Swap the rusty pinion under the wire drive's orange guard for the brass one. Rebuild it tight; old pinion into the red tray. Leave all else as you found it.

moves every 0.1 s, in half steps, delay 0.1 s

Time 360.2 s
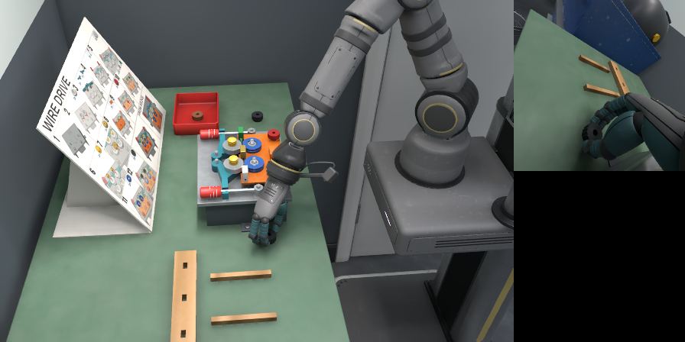C542 R510690415500600500436500424025t512519605i520556606m506557605e569590473

R499464502500498500500t502517496i499492498m499495498
R498436506500494500500t501512497i499495499m500496499
R493404517500476500500t501512497i499493498m500494498
R491384531500454500500
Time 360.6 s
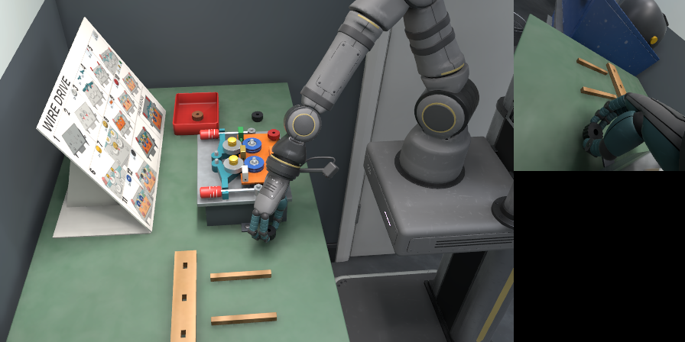C542 R510684416500600500437500422022t513522604i520556605m505557605e575587472

R486382550500420500500t501514497i499492498m500493498
R483392570500388500500t501516496i499491498
R478410587498364499500t501517495m500492497
R474428601498350499500
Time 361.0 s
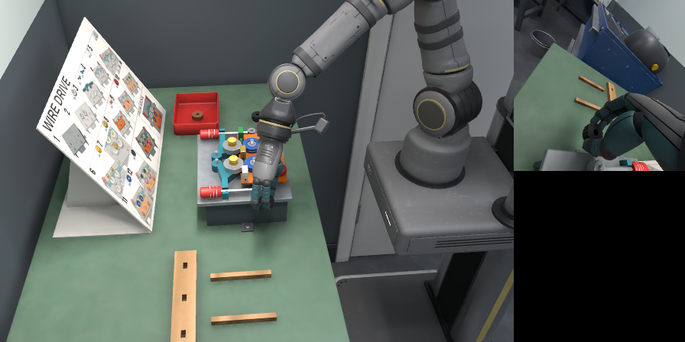C542 R508667422500600500474500403021t513522604i520555605m505557605e575589481

R472442606500346500500
R473452605502348499500
R477470591502354499500
R482490572503364497500
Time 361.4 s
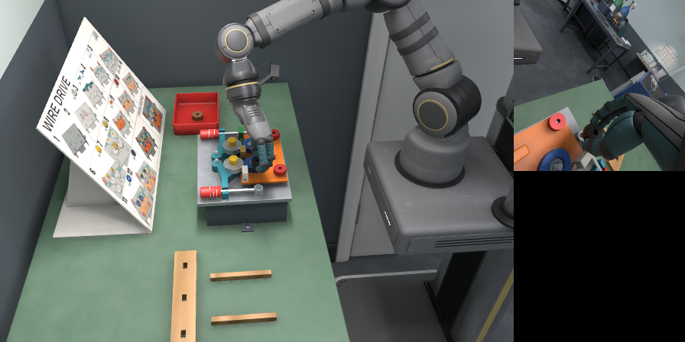C542 R504657437498600499552500415021t512522604i520555605m506557605e558602488

R489514547503376497500
R495530526503390497500
R497534510502422499500
R499528504502454499500
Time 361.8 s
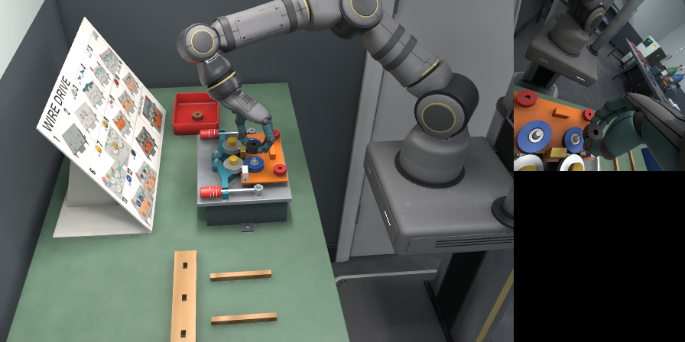C542 R503658445500600499593500464021t512522604i520555605m506557605e548611483

R499518502
hold
R500504500
hold
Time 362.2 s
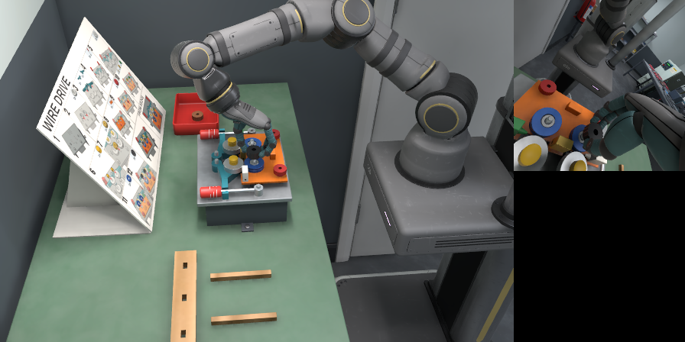C542 R502661445500600500597500477021t512522604i520555605m506557605e547612481

hold
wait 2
R501504502
R501506502
R501510502
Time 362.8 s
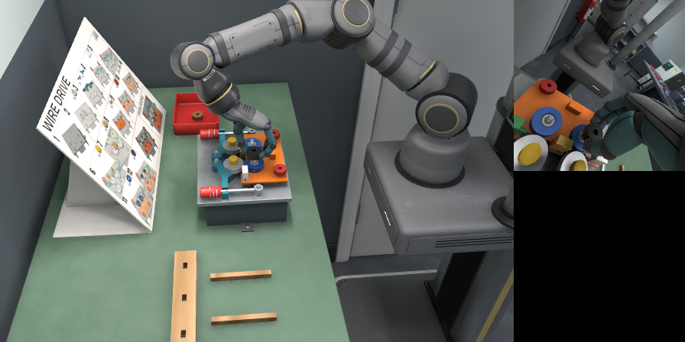C542 R503662445500600500597500477021t512522604i520555605m506557605e547612482

R499512502
R500512500
R500510500
hold
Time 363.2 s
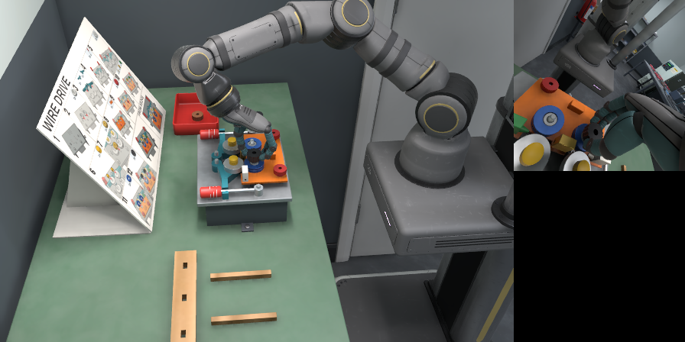C542 R503664445500600500597500477021t512522604i520555605m506557605e546612482

hold
hold
Re501496496
Re505482483
Re511472470
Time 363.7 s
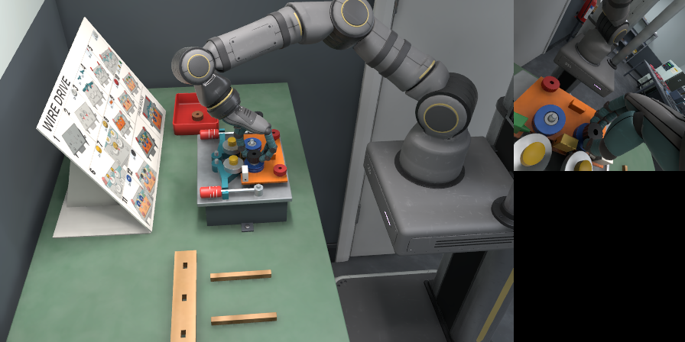C542 R503664445500600500597500477021t512522604i521555605m506557605e547612481

Re514466458
Re515466454
Re513468452
Re513472452
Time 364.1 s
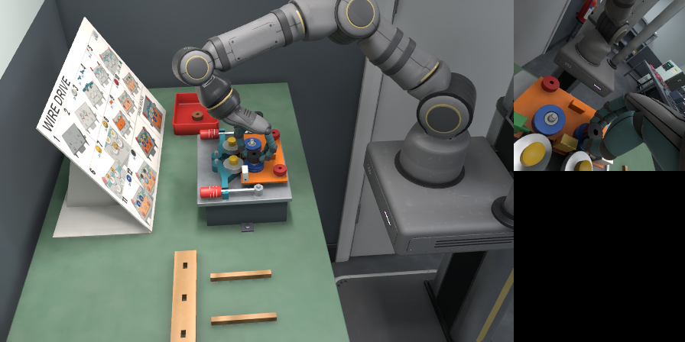C542 R503664445500600500597500477021t512522604i520555605m506557605e549607475

Re510478457
hold
hold
hold
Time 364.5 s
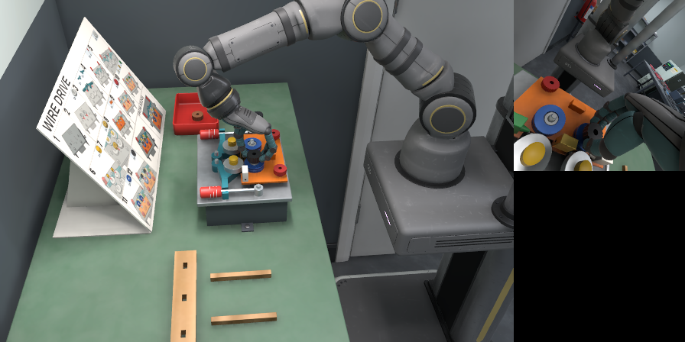C542 R503664445500600500597500477021t512522604i521555605m506557605e550604470

hold
hold
hold
R500500500500546500500t502519494i498490497m499491497
R500500500500592500500t502520494
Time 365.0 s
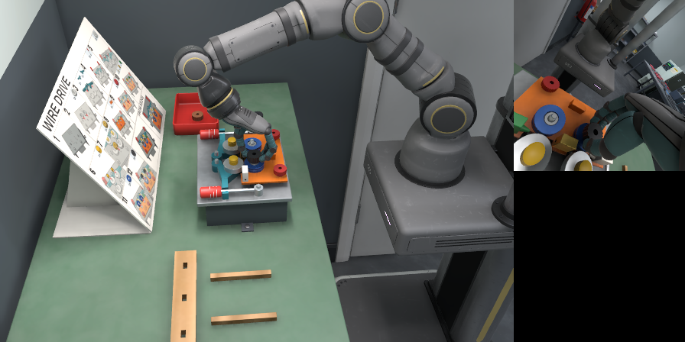C542 R503664445500600500597500476021t513522604i521555605m506557605e550604470

R500500500500632500500
R500500500498648499500
R501500498498654499500t502517495i498491497m500493497
R501500498498656499500t502515496i498492498m500494498
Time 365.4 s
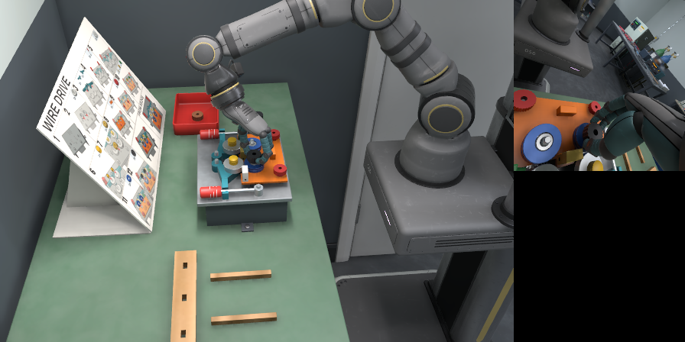C542 R503664445500600500563500422021t512522604i520555605m505556605e560595474

R501500498498658499500t502518495m500493498
R498500499500658500500t502520493i499491497
R498502499500658500500t502522493m500493497
R498502499500656500500
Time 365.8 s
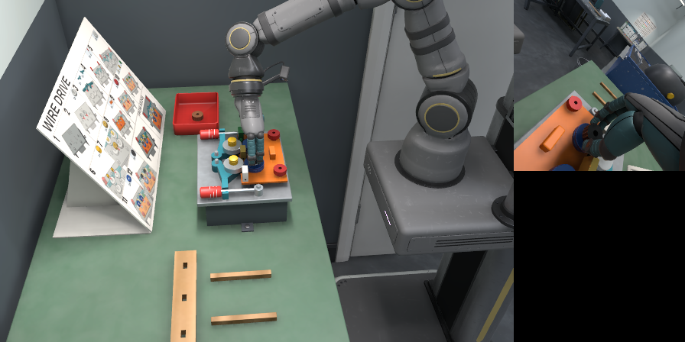C542 R503664445500600500484500401021t512521604i520554605m505556605e578586470

R500502500499648502500
R500500500499640502500
R499500502499630502500
R498498499499620502500e560500440
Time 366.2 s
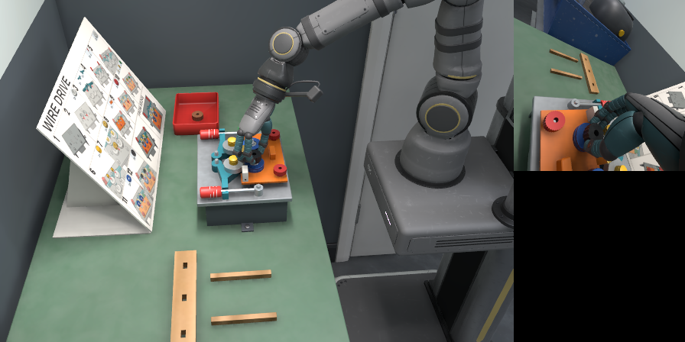C542 R503664445501600500418501442021t510522604i520554605m505557605e594582462

R496498499499614504500t505519494i498490497m500490497
R497496497501618502500e539524374
R497498497501628502500
R496500499502640501500
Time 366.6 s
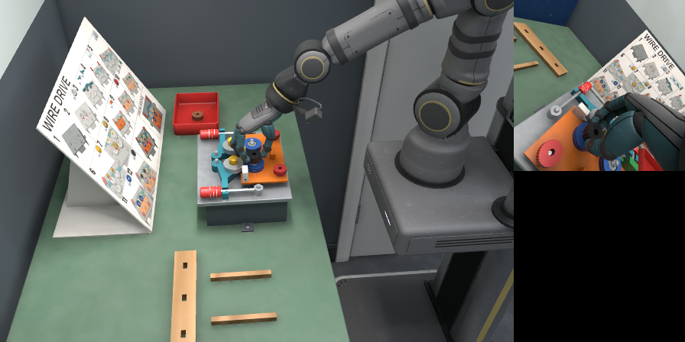C542 R503664444500600499400500502021t511523604i520555605m506558605e601585446

R496504501502650499500
R498506501502654499500
R498506501503658497500
R498504501503658497500
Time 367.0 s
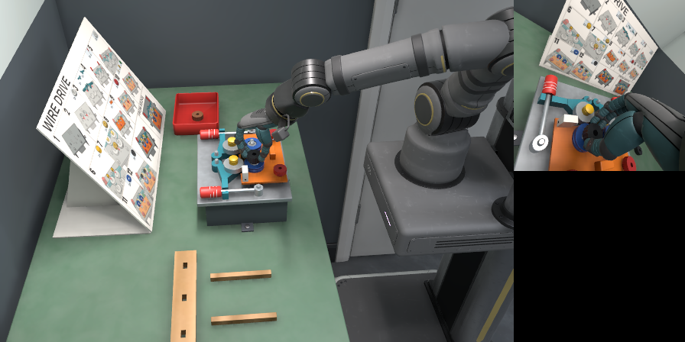C542 R502664444499600498431501572021t512523604i520555605m506558605e597602417

R499504502503658497500
R499504502503656497500
R499504502503656497500
R502504501501656496500e358550533
